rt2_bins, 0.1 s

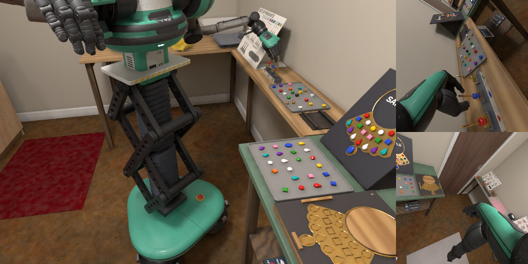R 342 -376 1241, 0 0 -100, 100 0 0, 96, tips 15 -12 123, 21 106 124, 4 106 125, -13 107 122, -28 104 102. L 139 668 900, 21 37 -90, -90 43 -4, 11, tips 15 -28 125, 15 -65 125, 7 -43 70, -10 -41 64, -21 -40 56. Base. Camera 780 -554 1334, -59 59 -55, 73 69 -4

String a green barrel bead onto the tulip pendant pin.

0 128 128 128 128 128 128 0 128 128 128 128 128 128 128 128 128 128 128 128 128 128 128 131 125 139 128 128 128 225 128 128 128 128 128 128 128 128 128 128 128 128 128 128 129 128 128 128
